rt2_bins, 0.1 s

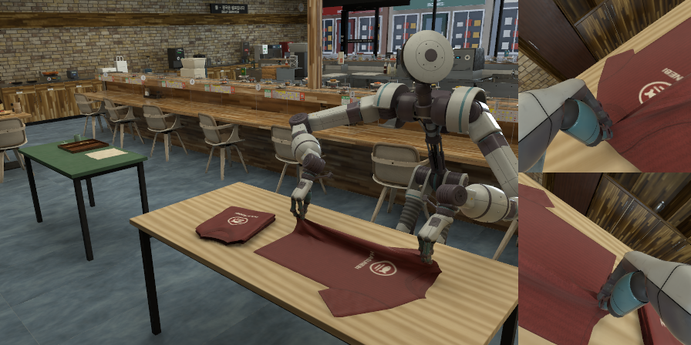R 691 -285 90, 0 0 -100, 100 -1 0, 0, tips 20 50 153, 30 62 155, 5 60 153. L 697 325 89, -1 0 -100, -100 1 1, 0, tips 23 -43 154, 31 -63 155, 7 -63 154. Base. Camera 2153 931 909, -67 -68 -30, -71 71 -4

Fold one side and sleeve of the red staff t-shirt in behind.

0 128 128 128 128 128 128 255 128 128 128 128 128 128 128 128 128 128 128 128 128 128 128 255 128 128 128 128 128 128 128 128 128 128 128 128
